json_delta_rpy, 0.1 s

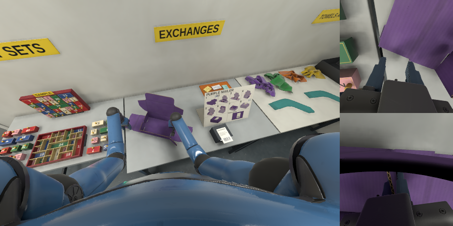R 508 -70 17, 15 -1 -99, -9 -100 -1, 7. L 521 311 45, -1 -9 -100, -8 -99 9, 42. Base. Camera 100 -4 872, 55 -4 -84, -7 -100 0

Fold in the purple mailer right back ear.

{"right": {"position": {"x": -0.4, "y": -0.4, "z": -1.0}, "grip": 0.00}}
